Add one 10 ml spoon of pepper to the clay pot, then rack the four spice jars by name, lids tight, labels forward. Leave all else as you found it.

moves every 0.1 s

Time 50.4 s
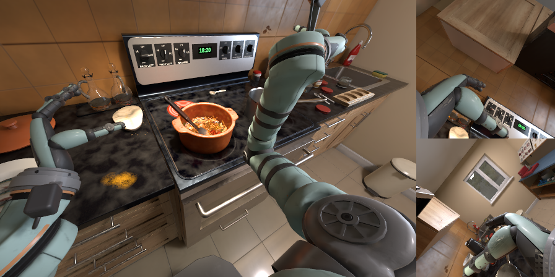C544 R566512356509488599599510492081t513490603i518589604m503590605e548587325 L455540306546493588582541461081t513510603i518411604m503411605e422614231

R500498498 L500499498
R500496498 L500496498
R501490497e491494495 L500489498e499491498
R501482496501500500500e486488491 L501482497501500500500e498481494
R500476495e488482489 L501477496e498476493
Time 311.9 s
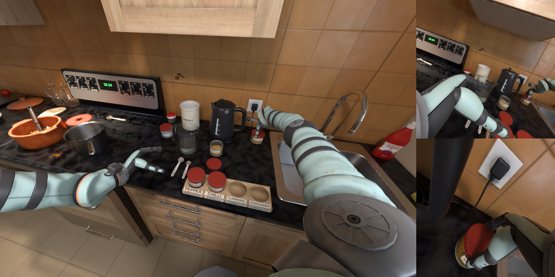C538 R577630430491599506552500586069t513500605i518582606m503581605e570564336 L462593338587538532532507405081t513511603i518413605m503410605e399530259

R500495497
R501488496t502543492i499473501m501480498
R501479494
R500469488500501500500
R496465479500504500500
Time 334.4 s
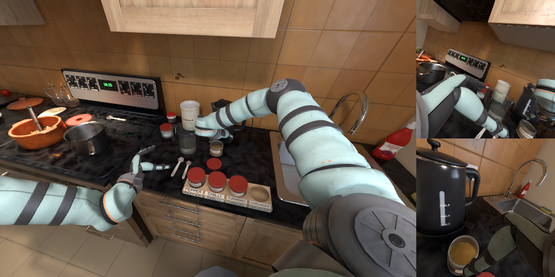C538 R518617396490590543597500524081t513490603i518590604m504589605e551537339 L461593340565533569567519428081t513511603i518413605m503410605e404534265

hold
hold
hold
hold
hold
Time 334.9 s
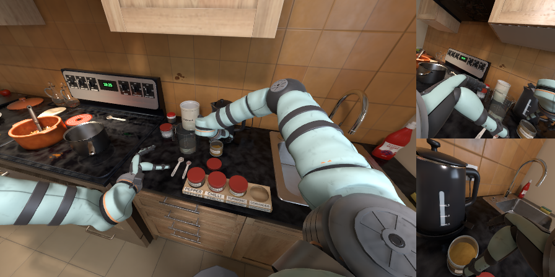C538 R518617396490590543597500524081t513490603i518590604m504589605e551537339 L461593340565533569567519428081t513511603i518413605m503410605e404535265

hold
hold
hold
hold
hold
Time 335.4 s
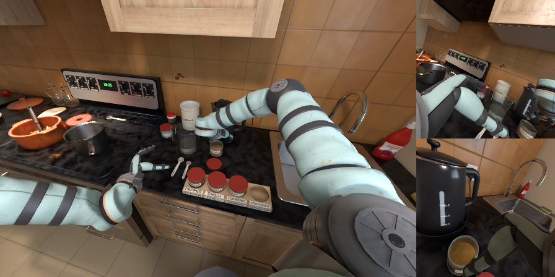C538 R518617396490590543597500524081t513490603i518590604m504589605e551537339 L461593340565533569567519428081t513511603i518413605m503410605e404535265

hold
hold
hold
hold
hold
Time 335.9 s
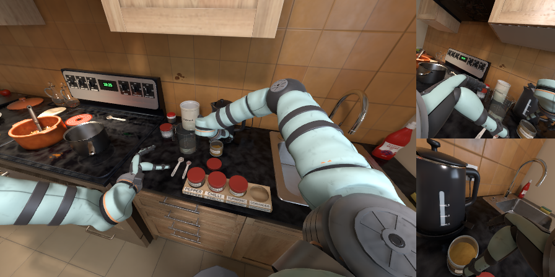C538 R518617396490590543597500524081t513490603i518590604m504589605e551537339 L461593340565533569567519428081t513511603i518413605m503410605e404535265

hold
hold
hold
hold
hold
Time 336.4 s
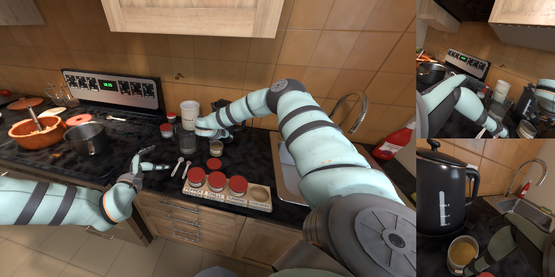C538 R518617396490590543597500524081t513490603i518590604m504589605e551537339 L461593340565533569567519428081t513511603i518413605m503410605e404535265

hold
hold
hold
hold
hold
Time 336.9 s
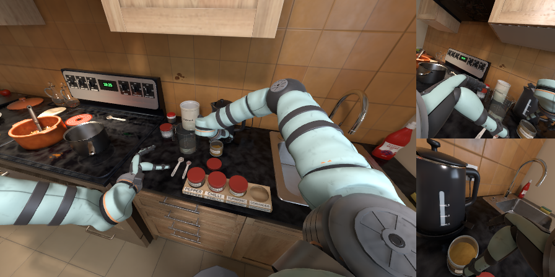C538 R518617396490590543597500524081t513490603i518590604m504589605e551537339 L461593340565533569567519428081t513511603i518413605m503410605e404535265

hold
hold
hold
hold
hold
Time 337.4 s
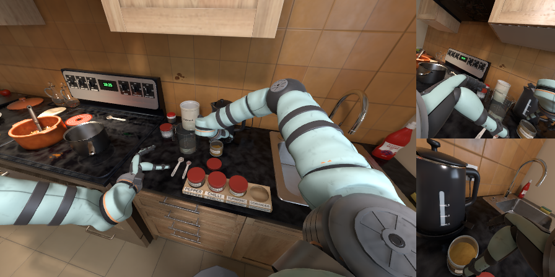C538 R518617396490590543597500524081t513490603i518590604m504589605e551537339 L461593340565533569567519428081t513511603i518413605m503410605e404535265

hold
hold
hold
hold
hold
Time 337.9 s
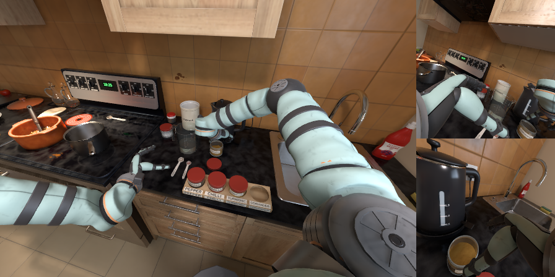C538 R518617396490590543597500524081t513490603i518590604m504589605e551537339 L461593340565533569567519428081t513511603i518413605m503410605e404535265

hold
hold
hold
hold
hold
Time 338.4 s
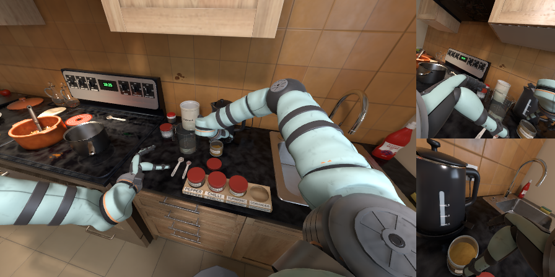C538 R518617396490590543597500524081t513490603i518590604m504589605e551537339 L461593340565533569567519428081t513511603i518413605m503410605e404535265

hold
hold
hold
hold
hold
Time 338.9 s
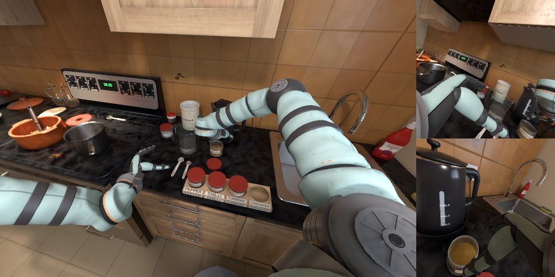C538 R518617396490590543597500524081t513490603i518590604m504589605e551537339 L461593340565533569567519428081t513511603i518413605m503410605e404535265

hold
hold
hold
hold
hold
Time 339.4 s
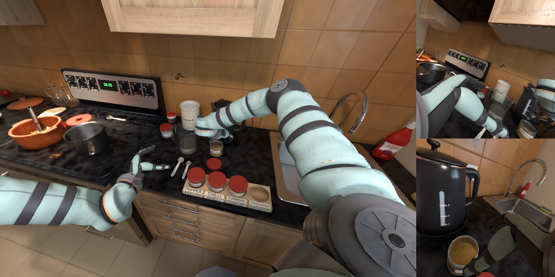C538 R518617396490590543597500524081t513490603i518590604m504589605e551537339 L461593340565533569567519428081t513511603i518413605m503410605e404535265

hold
hold
hold
hold
hold
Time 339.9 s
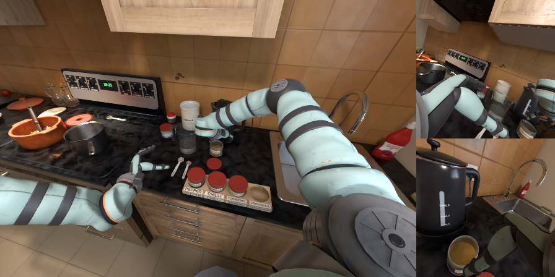C538 R518617396490590543597500524081t513490603i518590604m504589605e551537339 L461593340565533569567519428081t513511603i518413605m503410605e404535265

hold
hold
hold
hold
R501503497504493501500
